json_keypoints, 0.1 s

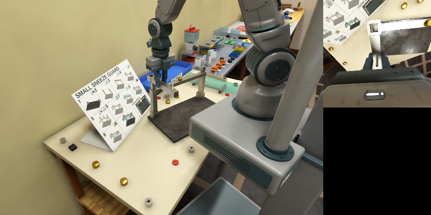R 406 149 245, 1 0 -100, -7 -100 -1, 23. Base. Camera -186 611 630, 65 -51 -56, -63 -78 -2
{"arm": {"points": [405.0, 148.9, 364.7, 407.6, 170.8, 244.8, 404.7, 128.0, 244.6]}, "base": [0.0, 0.0, 0.000]}

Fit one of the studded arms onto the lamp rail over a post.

{"arm": {"points": [403.2, 144.1, 351.6, 405.0, 154.2, 231.6, 403.7, 134.2, 231.6]}}
